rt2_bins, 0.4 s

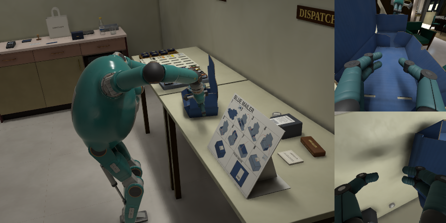R 489 -230 100, 21 31 -93, 4 94 33, 46, tips 0 -32 129, 12 31 130, -12 31 131. L 532 100 77, -5 -97 -23, -100 6 -4, 36, tips 0 27 145, 12 -26 147, -12 -26 146. Base. Camera 137 -1888 879, 9 91 -41, 99 -13 -9

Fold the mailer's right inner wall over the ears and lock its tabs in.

0 128 128 128 128 128 128 162 128 128 128 128 128 128 128 128 128 127 128 124 126 118 128 181 128 128 129 128 128 128 128 128 128 128 128 128
